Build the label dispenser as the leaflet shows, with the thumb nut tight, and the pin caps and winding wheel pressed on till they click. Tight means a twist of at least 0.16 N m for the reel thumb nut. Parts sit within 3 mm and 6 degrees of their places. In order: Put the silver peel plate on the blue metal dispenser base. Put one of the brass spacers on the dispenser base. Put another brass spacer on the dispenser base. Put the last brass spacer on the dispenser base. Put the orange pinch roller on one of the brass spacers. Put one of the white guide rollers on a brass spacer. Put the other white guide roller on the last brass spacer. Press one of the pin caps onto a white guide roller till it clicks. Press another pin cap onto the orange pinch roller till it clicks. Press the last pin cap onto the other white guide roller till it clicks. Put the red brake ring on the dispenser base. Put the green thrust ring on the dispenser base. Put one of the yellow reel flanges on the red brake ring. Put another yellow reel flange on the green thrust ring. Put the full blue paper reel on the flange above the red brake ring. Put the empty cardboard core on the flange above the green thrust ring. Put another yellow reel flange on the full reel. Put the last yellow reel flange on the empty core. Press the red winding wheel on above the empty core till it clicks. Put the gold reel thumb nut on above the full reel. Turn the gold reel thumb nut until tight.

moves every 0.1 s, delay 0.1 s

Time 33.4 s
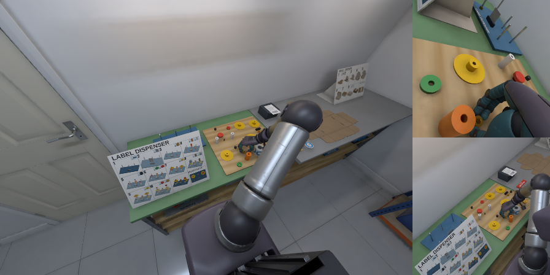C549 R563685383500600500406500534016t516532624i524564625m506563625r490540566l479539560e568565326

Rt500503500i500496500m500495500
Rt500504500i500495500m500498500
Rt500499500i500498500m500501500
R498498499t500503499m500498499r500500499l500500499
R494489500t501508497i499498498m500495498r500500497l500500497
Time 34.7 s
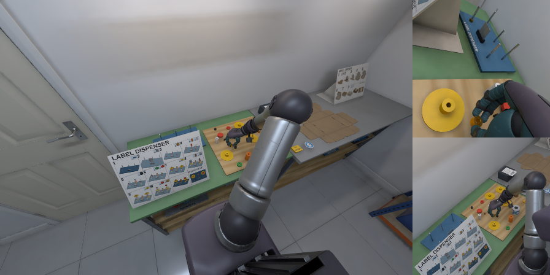C549 R539673390500600500406501534011t515534623i524560625m506560625r490540559l479540554e555556326

R438483515i499497499r500501499l500501499e468492505
R438484516e469494506
R438485516e470497506
R438485516r499501499l500501499e470498507
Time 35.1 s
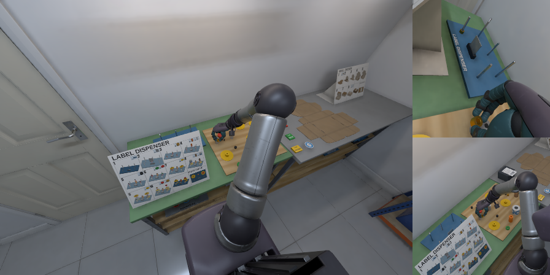C549 R517667396501600500406501534011t515534623i524560625m506560625r491541558l479541552e544554327

R438485516e469500507
R438485516e469501507
R438486516t500506499r500501499e468504508
R438487516e467506508
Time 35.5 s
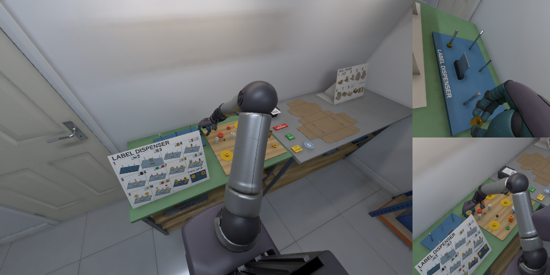C549 R495663402501600499406501534011t515534623i524560625m506560625r490542557l478542552e534554330

R438488516e466508509
R438489516e465510510
R438491517e464513510
R438495517
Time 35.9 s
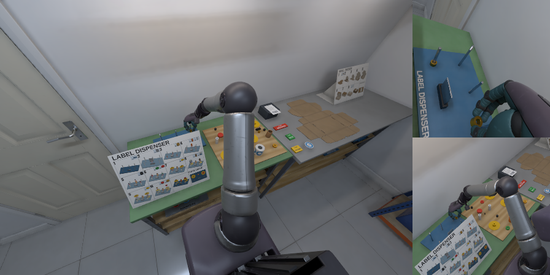C549 R473658408501600499406501534011t515534624i524560625m506560625r490542556l478542551e522556333

R441500516
R452507512
R468513508t500507498i499496499m500496498
R484512504t501508497r500501499
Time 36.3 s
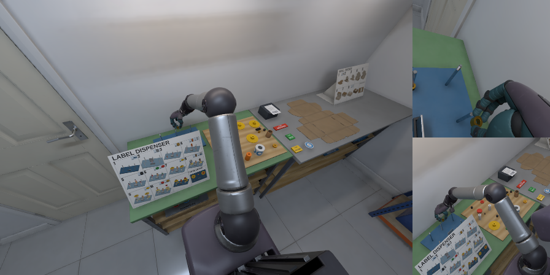C549 R452658413501600499406501534011t515534624i524560625m506560625r490542556l478542551e510563337

R494506501t500506498m500497499
R499501499501500501500
hold
hold
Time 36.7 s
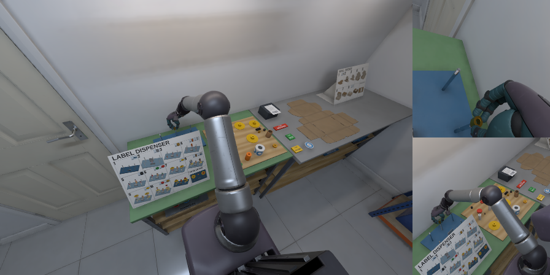C549 R448661414500600500406500534011t515534624i524560625m506560625r490543556l478542551e507566339

R502509499501501501500
R502519499
R502529499501500501500
R501533499
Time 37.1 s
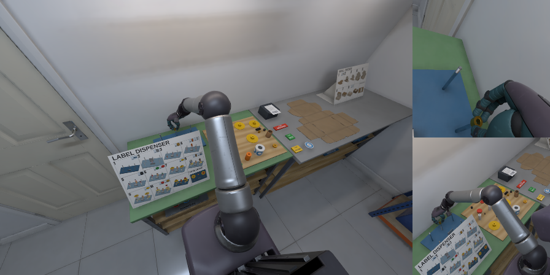C549 R448664414500600501406499535011t515534624i524560625m506560625r490543556l478542551e508567340

R501537498
R501536498
R501530499
R501522499t501508498m500496498
